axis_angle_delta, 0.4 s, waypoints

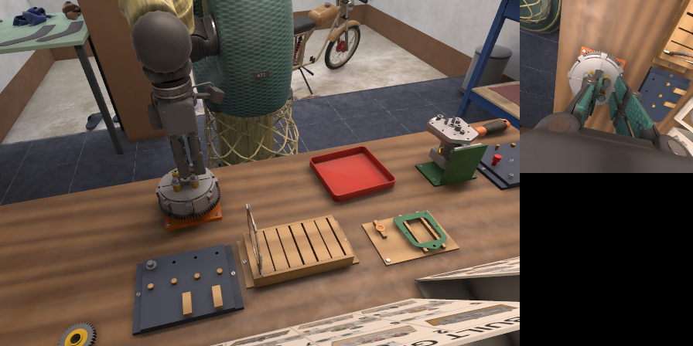R 744 -307 133, 0 1 -100, 100 -5 0, 22. Base. Camera 1266 -307 529, -73 19 -65, 29 96 -4

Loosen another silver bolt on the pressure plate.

position: 0.1 0.0 -2.2; rotation: -0.24 0.23 0.94 0.2; gripper: 1.5
base: 0.0 0.0 0.0
